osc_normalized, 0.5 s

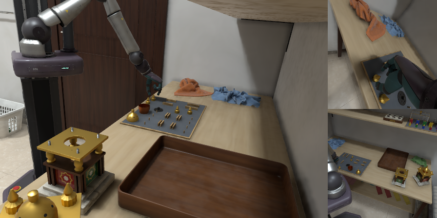R 152 564 53, 0 0 -100, 26 97 0, 23, tips 15 21 124, 15 73 125, 6 43 74, -10 40 66, -21 39 60. Camera 1263 -113 472, -77 52 -37, 53 84 8

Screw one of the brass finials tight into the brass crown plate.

[0.000, 0.001, -0.136, 0.000, 0.000, 0.000, 0.53, 0.000, 0.000, 0.000, 0.000, 0.000, 0.000, 0.000, 0.000, 0.000, 0.000, 0.000, 0.000, 0.000, 0.000, 0.000]
